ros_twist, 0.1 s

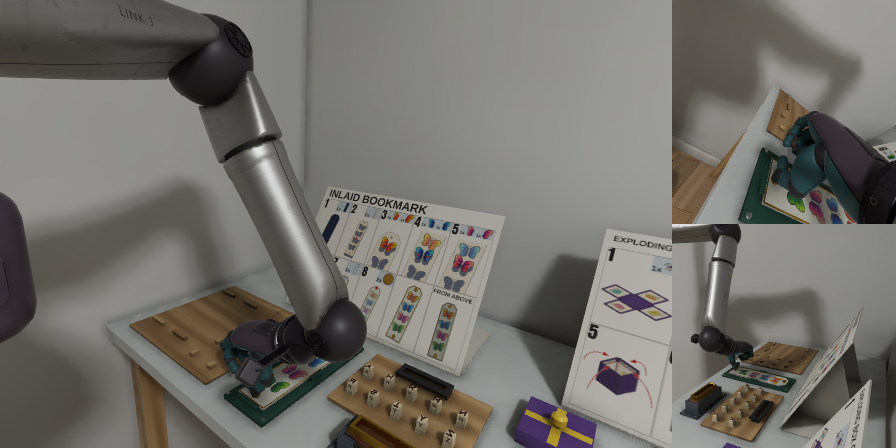R 453 -36 21, 14 31 -94, 39 86 34, 6, tips 17 32 106, 18 63 108, 7 43 74, -10 41 66, -22 39 59. Base. Camera -6 -306 423, 93 25 -26, 27 -96 4

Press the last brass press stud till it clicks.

twist: {linear: {x: 0.000, y: 0.000, z: 0.000}, angular: {x: 0.00, y: 0.00, z: 0.00}}
gripper: {position: 0.007}
thumb: {thumb_x: 0.000, thumb_y: 0.000, thumb_z: 0.000}
index: {index_x: 0.000, index_y: 0.000, index_z: 0.000}
middle: {middle_x: 0.000, middle_y: 0.000, middle_z: 0.000}
ring: {ring_x: 0.000, ring_y: 0.000, ring_z: 0.000}
little: {little_x: 0.000, little_y: 0.000, little_z: 0.000}
cmd_vel: {linear: {x: 0.000, y: 0.000}, angular: {z: 0.00}}
